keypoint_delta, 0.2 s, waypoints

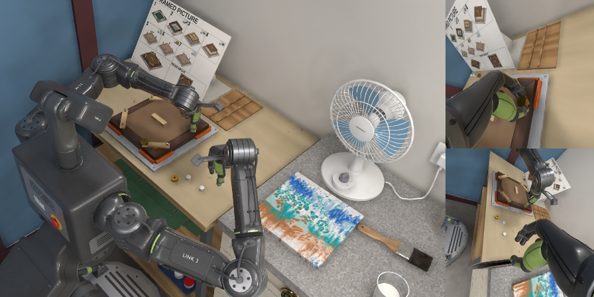R 65 995 903, 0 100 0, -28 0 96, 31, tips 15 24 124, 23 70 125, 6 70 125, -10 41 66, -21 39 59. L -9 1127 1258, 1 100 0, -10 0 -100, 20, tips 15 -27 125, 24 -61 126, 7 -63 127, -9 -40 66, -21 -39 59. Base. Camera 1191, 6 70 71, 100 -8 0

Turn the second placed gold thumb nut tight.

R499499501500500499501500499t499500500i501500500m499500500r500499499l500500498 L499500501495501516506501481t501496499i500504500m499503498r500500499l500500500 B500500500
